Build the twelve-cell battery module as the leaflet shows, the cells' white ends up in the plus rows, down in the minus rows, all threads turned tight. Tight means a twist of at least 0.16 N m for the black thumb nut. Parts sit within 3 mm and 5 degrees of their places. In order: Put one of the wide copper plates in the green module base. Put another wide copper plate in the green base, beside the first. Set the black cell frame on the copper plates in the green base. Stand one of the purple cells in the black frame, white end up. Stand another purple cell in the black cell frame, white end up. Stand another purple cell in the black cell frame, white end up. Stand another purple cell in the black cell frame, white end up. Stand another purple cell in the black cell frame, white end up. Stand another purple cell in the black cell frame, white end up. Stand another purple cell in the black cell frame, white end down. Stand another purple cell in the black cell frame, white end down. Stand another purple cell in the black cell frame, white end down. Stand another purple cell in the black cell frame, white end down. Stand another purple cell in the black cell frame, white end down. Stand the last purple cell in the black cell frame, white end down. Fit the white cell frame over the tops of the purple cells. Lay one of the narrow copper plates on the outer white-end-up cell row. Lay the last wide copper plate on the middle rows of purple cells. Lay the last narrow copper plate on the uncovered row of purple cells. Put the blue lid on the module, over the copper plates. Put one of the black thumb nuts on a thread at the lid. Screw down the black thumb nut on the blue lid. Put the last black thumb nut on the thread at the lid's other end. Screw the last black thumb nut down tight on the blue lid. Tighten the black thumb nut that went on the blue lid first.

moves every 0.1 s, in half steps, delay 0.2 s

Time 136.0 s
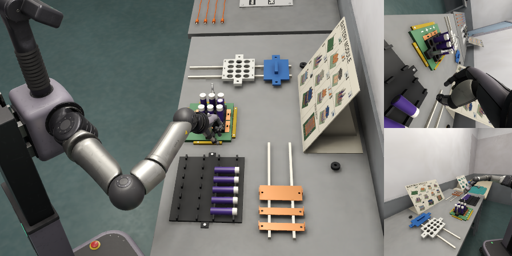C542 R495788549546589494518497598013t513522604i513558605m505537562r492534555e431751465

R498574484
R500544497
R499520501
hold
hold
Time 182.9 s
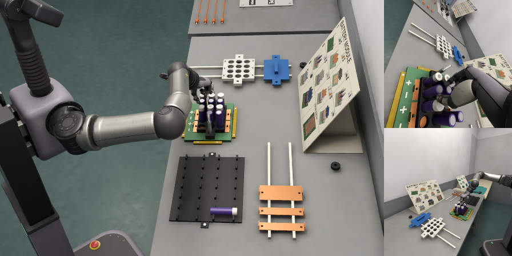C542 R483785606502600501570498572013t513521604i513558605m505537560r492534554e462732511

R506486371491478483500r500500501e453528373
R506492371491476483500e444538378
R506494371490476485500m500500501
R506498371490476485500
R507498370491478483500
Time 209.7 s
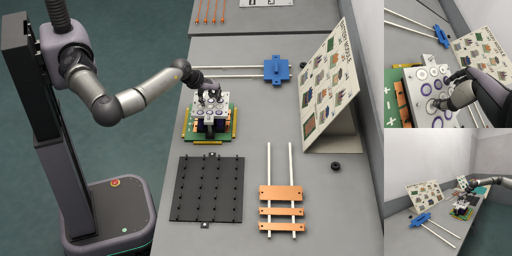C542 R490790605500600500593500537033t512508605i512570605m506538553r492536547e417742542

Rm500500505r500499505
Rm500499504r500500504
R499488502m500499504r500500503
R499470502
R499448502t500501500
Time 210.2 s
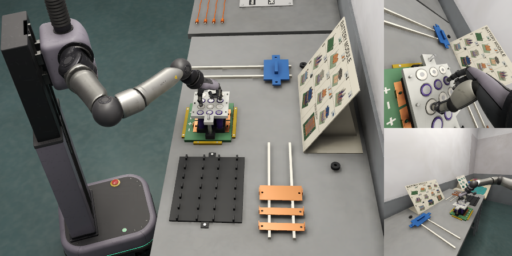C542 R490790605500600500593500537041t512503605i512575605m506537560r492534554e417742542

R499432502
R497436501
R497458501
hold
hold
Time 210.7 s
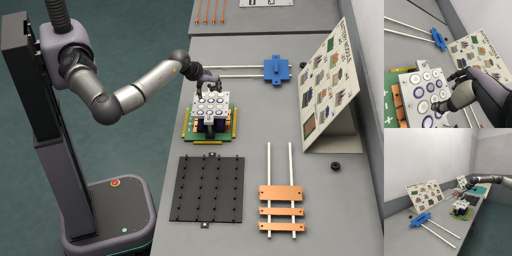C542 R490779604500600500593500537040t512503605i512575605m506536562r492534555e416739542

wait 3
Rt500499500i500502500m500500501
Rt500491499i501511497m499504510r500500505
Rt500479495i503523492m498522529r498508525
Rt500472489i505528487m498555532r497540541
Rt500475486i504524487m499567517r496569528
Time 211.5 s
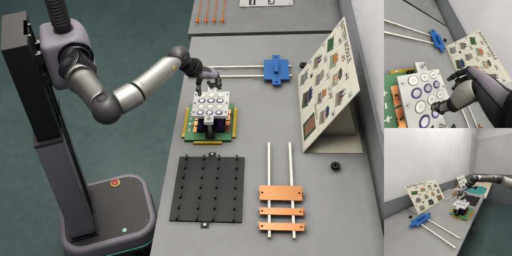C542 R490778604500600500593500537049t512499604i513582604m505538569r492533559e416739542

Rt499485489m500549501r498568506
Rt501494494i501506496m500523494r502540492
Rt501497497m500510496r502515492
Rr501505496
Rt500499499m500503498r500503498 B500497499
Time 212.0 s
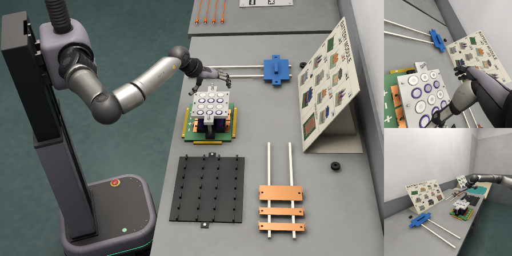C542 R490778604500600500593500537081t512470590i517610590m503606593r489607590e417739542

B500489496
B500477492
B501464487
B501452484
B500443480
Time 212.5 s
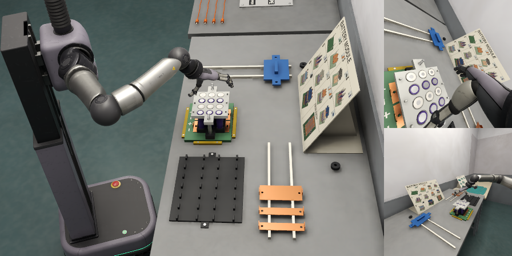C542 R491778597500600499593500536081t513469589i517610590m503611591r489611587e417739533

R501500498 B500437478
B500433476
B500431476
B500432476
B500436478
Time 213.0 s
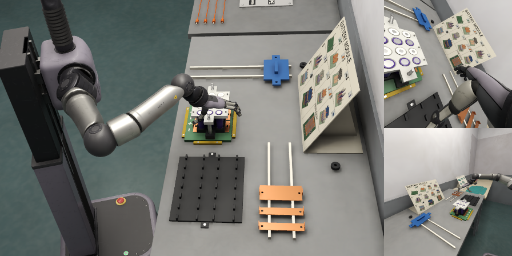C542 R495778557500600500596500529081t513469589i517610590m503611591r489611587e416739497

B500442480
B500450482
B501460485
B501471490
B500484495
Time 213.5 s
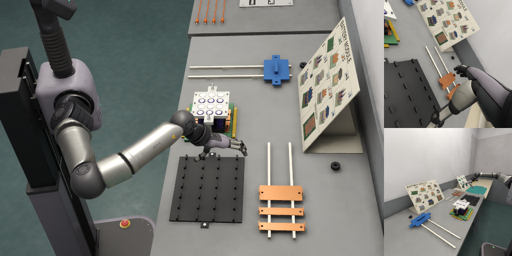C542 R496778517500600500598500521081t513469589i517610590m503611591r489611587e413739466

hold
hold
hold
hold
hold
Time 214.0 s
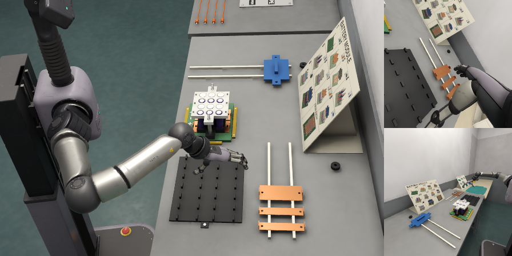C542 R495778511500600499598500520081t513469589i517610590m503611591r489611587e412739461

hold
hold
hold
R517508496500502500500t500506506i500491507m500492507r500492507
R540518490500506500500t500512509i500487509m500488509r500488509
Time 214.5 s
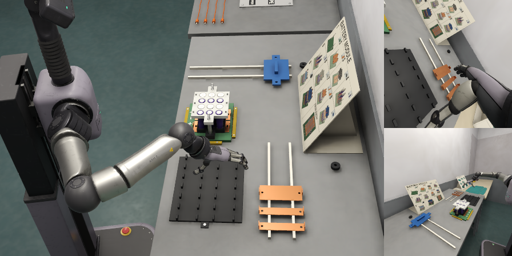C542 R496778510500600500598500520081t513469589i517610590m503611591r489611587e412739461

R568532482500512498500i500487509m500488509r500488509
R590540478499516498500t500507505i500488508m500488508r500487508
R606548473499518498500t500504502i500489506m500489506r500489506
R613552471499518498500t500503502i500494504m500495503r500495503
R615554470501518496500t500504502i500496502m500495502r500496502
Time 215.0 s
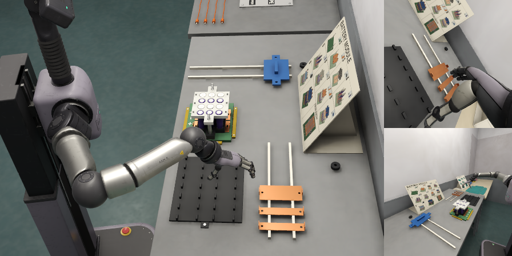C542 R508784506500600500599500513081t513480598i517595602m503595602r489595599e422737466

R613554469501518496500t500506504
R608556472499518496500t500505503m500499501e579524562
R595560475499516496500t500516503i500489503m500493501e575534562
R564560483t500504501i500499500m500499500
R533554492500506498500
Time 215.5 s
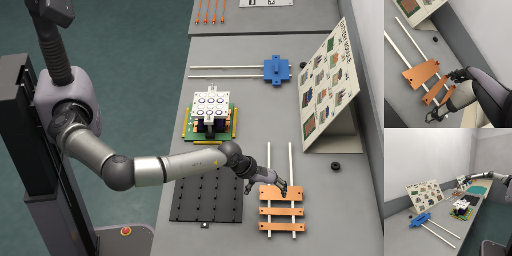C542 R532796500501600500600499500081t513487603i517588604m503589605r489589602e439739478

R509536498
Rm500502500
Rm500501500
hold
hold
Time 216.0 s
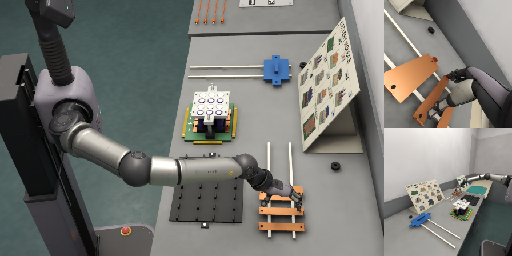C542 R538805498502600500600498497081t513491603i517588604m503588605r489589602e443742482

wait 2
R499506504498500500500
R499516506
R499524506
R499524504
R500516502
hold
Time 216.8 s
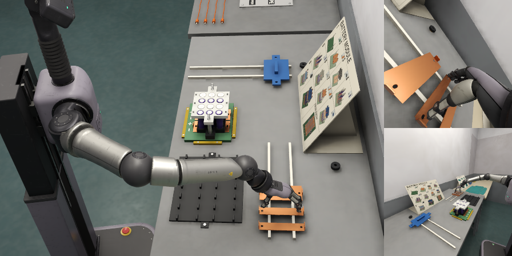C542 R538808499502600499600498497081t513491603i517588604m503589605r489589602e444743483

hold
R497498503
hold
hold
Rt501486494m500510498
Rt501487495m500512498
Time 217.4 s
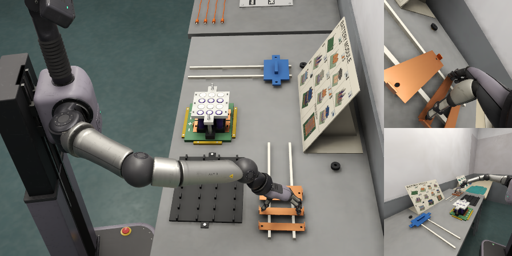C542 R538810499502600499600498497081t513490603i517588604m503589605r489589602e444744483

Rm500510498
Rt500496498m500507498
Rt501496498m500511496
Rt502495498m500515494
Rt502493497m499517492
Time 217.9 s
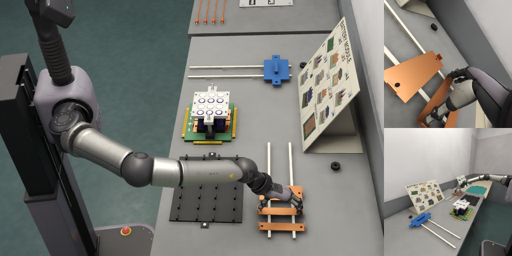C542 R538809499502600499600498497081t513482600i517588604m504596605r489589602e444744483

Rt503491495m499518490
Rt503486492m498517490
Rt503484490
hold
hold
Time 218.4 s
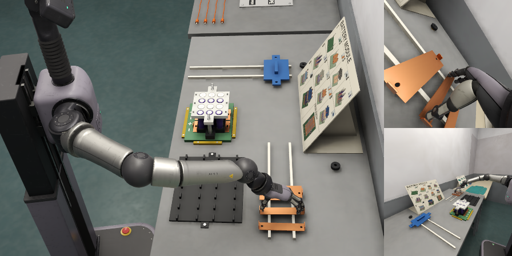C542 R538810499502600499600498497081t515487602i517588604m503602603r489589602e444744483

hold
hold
R499474504
R496452509
R483436541
R467438574e486468488
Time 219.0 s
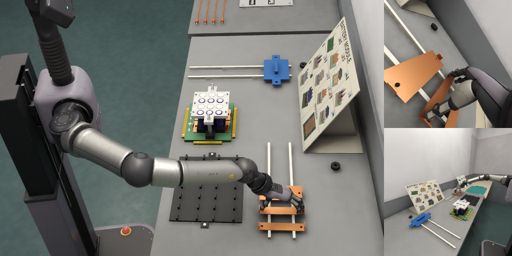C542 R538808499502600499600498497081t515487602i517588604m503601603r489589602e444742483

R454444606
R451450620
R449454627
R449456627
R447458627t500491496m500501500e514472526
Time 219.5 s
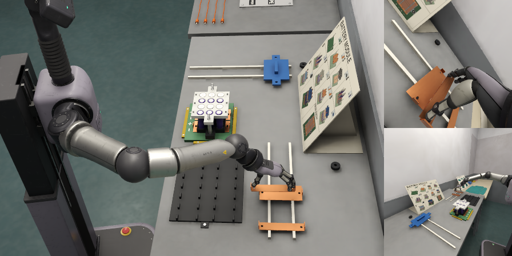C542 R531796517502600499600498496081t514487602i517588604m503600603r489589602e442735482

R447460627t500490496m500501501e518474534
R446462629500498500500m500502501e523476541
R446462629t500494497m500506500
R446464629t501494496m500510496
R446466629t501491495m500514493
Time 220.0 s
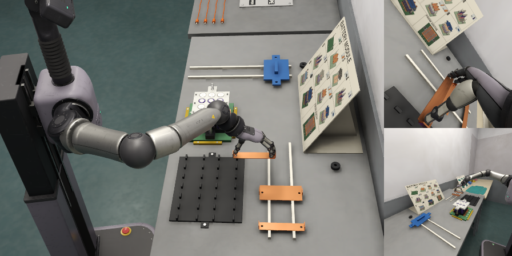C542 R520788544502600499600498497081t514483601i517588604m503597606r489589602e447728490

R446470629e529476573
R446472631
R448476631502498500500t501491496m499504497
R448478631t503491495m498506495
R446480631t504492495m498508494e517486601
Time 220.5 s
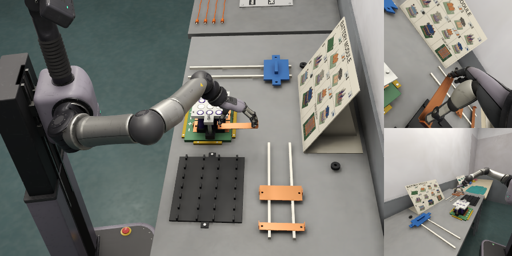C542 R509781571502600499600498497081t513484601i517588604m504599605r489589602e453722507

R444482632t504492495m498513493e513490604
R445482633t504491495m499517492e507496609
R446486631t504491495m500515494e500498614
R450500623e497508611
R453520610
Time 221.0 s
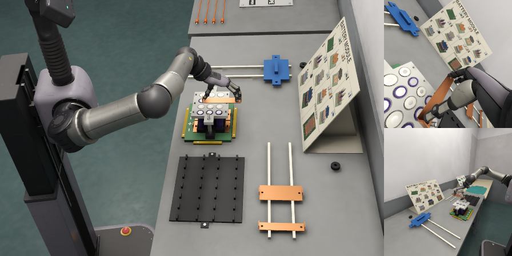C542 R498777600502600500600498498081t516485601i517588604m503598602r489589602e455720530

R467540574
R481548541
R493536513
R498518501
hold
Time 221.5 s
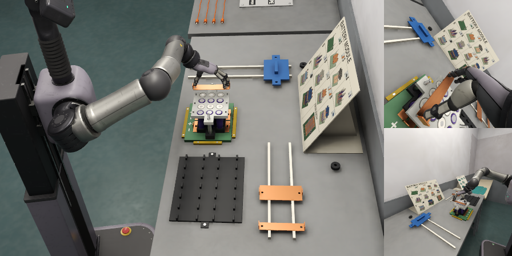C542 R491783618502600499600498498081t519486601i517588604m504600602r489589602e454724545

hold
hold
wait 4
R499502498498498501500
R499504496495496505500
R499508496
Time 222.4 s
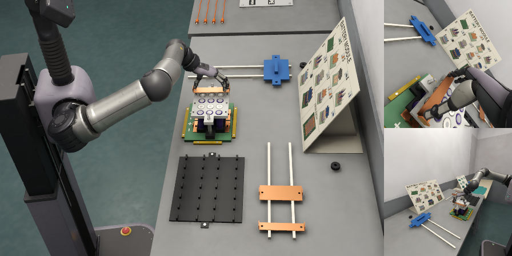C542 R490785617502600499600498498081t519486601i517588604m504600602r489589602e454724544

R499510498
R498512500
R498514501
R498514501
R500514500
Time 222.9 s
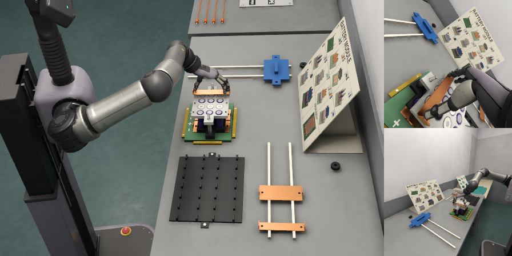C542 R490787617500600497600500500081t519486601i517588604m504600602r489589602e455725545

R500512500
R500510500
hold
R498498500
hold
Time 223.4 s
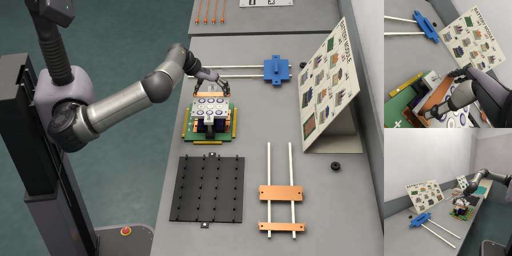C542 R491789617500600498600500500081t519486601i517588604m504600602r489589602e455726545

hold
hold
hold
hold
Rt498494498m500492503
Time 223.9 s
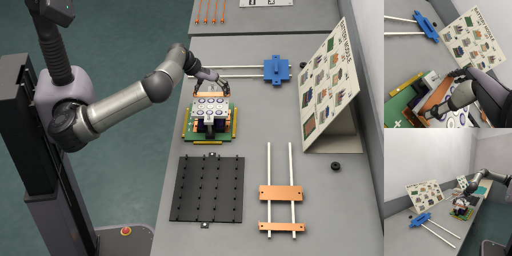C542 R491789617500600497600500500081t519486601i517588604m504600602r489589602e455726545

Rt503498500m500483504
Rt508499500
Rt508498499m500488502
Rt496500500m499487502
Rt488500500m500486502
Rt487501500
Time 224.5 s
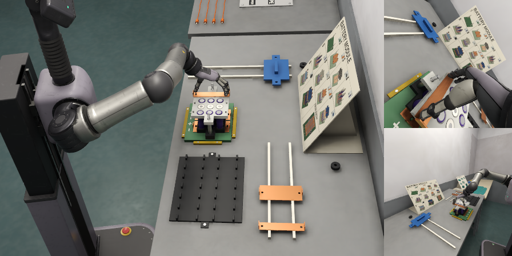C542 R491789617500600497600500500081t525483601i517588604m504595604r489589602e455725545

Rt492501500m500485502
hold
Rt498500500
hold
hold
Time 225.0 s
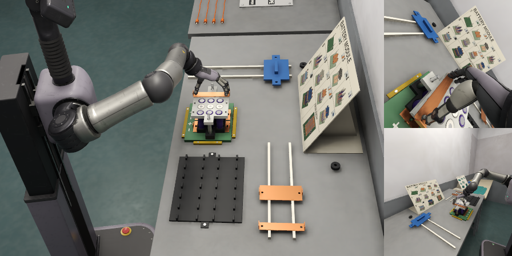C542 R491789617501600497600499500081t511484601i517588604m504594604r489589602e455725545

R492480500t502506502m500494501
R495462495m499493501
R511460466t502505502m499495501
R532474430500502500500m500500501e507486432
R549496399m500501500e511494408
R554510384502502500500e509500399
R555516382e505506398
